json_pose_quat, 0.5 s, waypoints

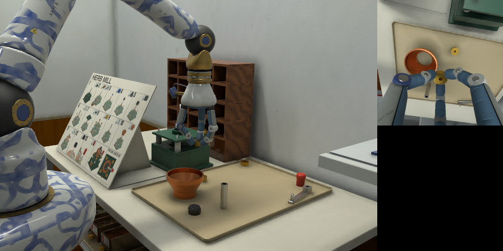R 518 22 956, -1 -1 -100, 95 -32 0, 18, tips 0 -17 145, 15 9 145, -14 9 145. Base. Camera -52 -717 1219, 57 79 -23, 81 -59 1
{"arm": {"position": [0.518, 0.022, 0.956], "rotation": [0.002, 0.812, 0.584, -0.005], "gripper": 0.018, "thumb": [0.000, -0.017, 0.145], "index": [0.015, 0.009, 0.145], "middle": [-0.014, 0.009, 0.145]}, "base": [0.000, 0.000, 0.000]}

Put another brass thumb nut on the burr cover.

{"arm": {"position": [0.542, 0.145, 0.976], "rotation": [0.000, 0.838, 0.546, -0.003], "gripper": 0.016, "thumb": [0.000, 0.009, 0.129], "index": [-0.016, -0.010, 0.119], "middle": [0.018, -0.010, 0.120]}}
